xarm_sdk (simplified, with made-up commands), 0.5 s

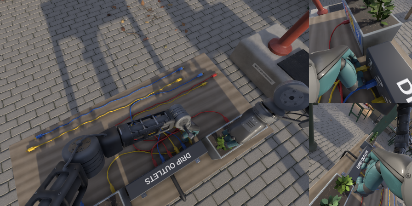R 261 -301 253, 1 0 -100, -43 91 -1, 15, tips 17 26 106, 17 68 108, 6 43 74, -10 40 66. L 309 -202 30, -46 20 -87, -27 90 35, 2, tips 17 -34 105, 18 -58 107, 7 -45 63, -10 -44 55. Base. Camera 218 -11 793, 39 -8 -92, -19 -98 0
right.set_servo_cartesian([260.9, -300.5, 253.1, -179.6, 0.3, -154.8])
right.set_gripper_position(129)
right.move_thumb(16.6, 26.0, 106.2)
right.move_index(17.2, 67.6, 107.5)
right.move_middle(6.1, 43.5, 74.0)
right.move_ring(-9.8, 40.1, 65.6)
left.set_servo_cartesian([309.3, -201.6, 29.8, 158.0, -21.0, -155.2])
left.set_gripper_position(22)
left.move_thumb(16.7, -34.3, 105.5)
left.move_index(18.4, -58.0, 107.2)
left.move_middle(6.6, -45.4, 62.7)
left.move_ring(-9.9, -43.7, 55.3)
base.move(0.0, 0.0, 0.0)

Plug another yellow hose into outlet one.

right.set_servo_cartesian([259.8, -300.5, 253.2, -179.6, 0.2, -154.8])
right.set_gripper_position(131)
right.move_thumb(16.0, 26.0, 106.6)
right.move_index(17.1, 67.2, 107.4)
right.move_middle(6.1, 43.5, 73.8)
right.move_ring(-9.9, 40.1, 65.7)
left.set_servo_cartesian([285.8, -205.6, 27.7, 158.1, -20.1, -149.9])
left.set_gripper_position(0)
left.move_thumb(22.6, -60.5, 88.4)
left.move_index(24.4, -34.1, 90.2)
left.move_middle(6.6, -45.4, 62.8)
left.move_ring(-9.9, -43.8, 55.3)
base.move(0.1, 0.0, 0.0)
